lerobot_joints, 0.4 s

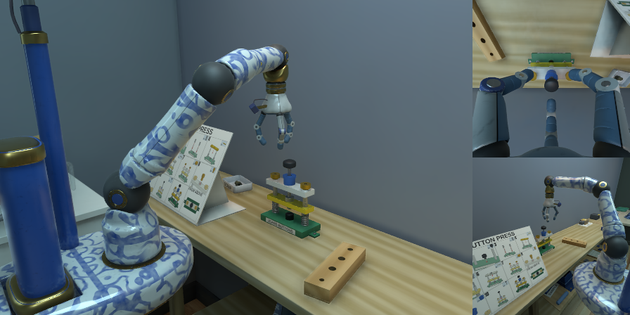R joints 48 40 79 78 -39 91 -36, 538 -18 299, 1 0 -100, 47 88 0, 65, tips 0 -40 146, 35 20 146, -35 21 146. Torso joints 578. Base. Camera -276 -906 612, 57 77 -29, 80 -60 -3
{"j1.pos": 47.5, "j2.pos": 39.8, "j3.pos": 78.5, "j4.pos": 78.0, "j5.pos": -39.2, "j6.pos": 91.5, "j7.pos": -36.1, "grip.pos": 46, "thumb_x.pos": 0.0, "thumb_y.pos": -40.3, "thumb_z.pos": 146.4, "index_x.pos": 34.8, "index_y.pos": 19.9, "index_z.pos": 146.5, "middle_x.pos": -35.3, "middle_y.pos": 20.6, "middle_z.pos": 146.2, "t1.pos": 578.1, "forward.pos": 0.0, "left.pos": 0.0, "turn_left.pos": 0.0}

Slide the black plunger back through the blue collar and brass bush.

{"j1.pos": 50.4, "j2.pos": 38.5, "j3.pos": 79.8, "j4.pos": 81.6, "j5.pos": -37.8, "j6.pos": 90.1, "j7.pos": -35.7, "grip.pos": 46, "thumb_x.pos": 0.0, "thumb_y.pos": -40.4, "thumb_z.pos": 146.4, "index_x.pos": 35.5, "index_y.pos": 20.6, "index_z.pos": 146.4, "middle_x.pos": -35.7, "middle_y.pos": 20.6, "middle_z.pos": 146.2, "t1.pos": 578.1, "forward.pos": 0.0, "left.pos": 0.1, "turn_left.pos": 0.0}
